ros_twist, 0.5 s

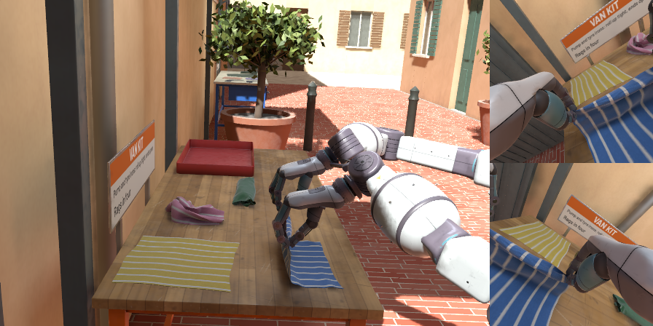R 835 -157 970, 27 0 -96, 96 0 27, 0, tips 20 52 152, 28 68 154, 6 66 153. L 836 95 971, 27 1 -96, -96 0 -27, 0, tips 22 -52 151, 30 -70 154, 6 -68 152. Base. Camera 963 1219 1459, -1 -97 -26, -100 -1 4

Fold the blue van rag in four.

right_twist: {linear: {x: 0.083, y: 0.000, z: -0.073}, angular: {x: 0.00, y: 0.20, z: 0.00}}
right_gripper: {position: 0.000}
right_thumb: {thumb_x: 0.000, thumb_y: 0.000, thumb_z: 0.000}
right_index: {index_x: 0.000, index_y: 0.000, index_z: 0.000}
right_middle: {middle_x: 0.000, middle_y: 0.000, middle_z: 0.000}
left_twist: {linear: {x: 0.082, y: 0.001, z: -0.073}, angular: {x: 0.00, y: 0.19, z: 0.00}}
left_gripper: {position: 0.000}
left_thumb: {thumb_x: 0.000, thumb_y: 0.000, thumb_z: 0.000}
left_index: {index_x: 0.000, index_y: 0.000, index_z: 0.000}
left_middle: {middle_x: 0.000, middle_y: 0.000, middle_z: 0.000}
cmd_vel: {linear: {x: 0.000, y: 0.000}, angular: {z: 0.000}}
